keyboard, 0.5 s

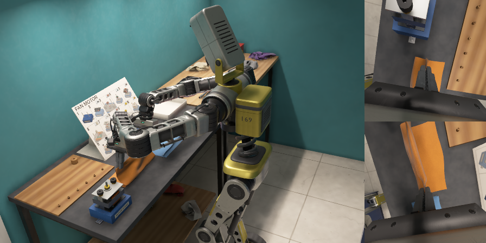R -235 873 1430, -13 97 -23, -87 0 49, 3. L -327 873 1257, -13 97 -23, -87 0 49, 2. Base. Camera 970, -3 47 88, 100 7 0

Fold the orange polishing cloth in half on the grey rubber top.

R> a3 f6 w3 x3 L> a6 f5 w4 x2
